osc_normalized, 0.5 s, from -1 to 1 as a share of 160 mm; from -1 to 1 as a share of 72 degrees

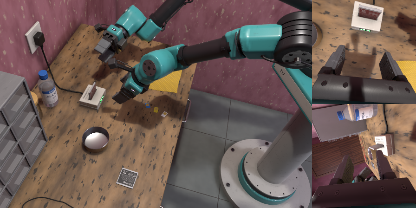R 895 -264 128, 70 64 -31, -20 -24 -95, 50. L 845 -106 98, 52 -26 -82, -46 -89 0, 75. Camera 950 558 853, -21 -60 -77, -97 22 9

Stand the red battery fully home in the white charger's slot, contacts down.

[0.000, 0.000, 0.000, 0.000, 0.000, 0.000, -0.06, -0.029, 0.015, 0.012, 0.003, 0.006, 0.000, -0.59]
